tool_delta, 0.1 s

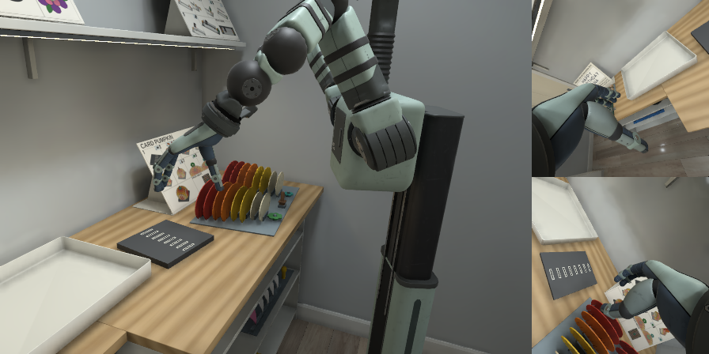R -137 238 1172, 0 100 0, -100 0 5, 44, tips 13 10 105, 20 65 106, 5 68 105, -8 34 56. L -120 222 615, 0 100 0, 100 0 -2, 81, tips 13 10 103, 18 -89 104, 3 -89 105, -11 -90 102. Base. Camera 607, 1 31 95, 100 -4 0

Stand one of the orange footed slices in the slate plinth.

R449496521500499501481t500510500i500489500m500489500r500500500 L500500500 B500500500
